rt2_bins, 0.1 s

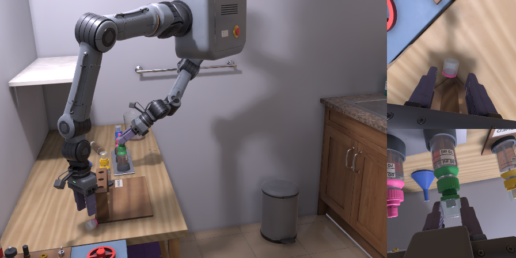R 317 231 148, 58 58 -58, -71 71 0, 29. L 92 648 80, -1 -4 -100, 99 -11 0, 46. Base. Camera -843 1400 717, 53 -79 -31, -84 -55 -3

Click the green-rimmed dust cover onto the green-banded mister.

0 128 128 128 128 128 128 255 128 128 128 128 128 128 129 128 128 128
